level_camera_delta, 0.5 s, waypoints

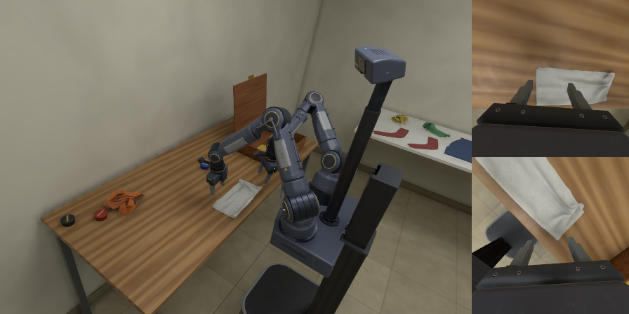R 237 889 1191, -16 99 6, -34 -11 93, 70. L 8 896 1073, 9 99 11, 52 -14 84, 70. Base. Camera 1006, 6 55 83, 99 -11 0

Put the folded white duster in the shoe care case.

R492511483492565508500 L508506514494498503500 B500500500
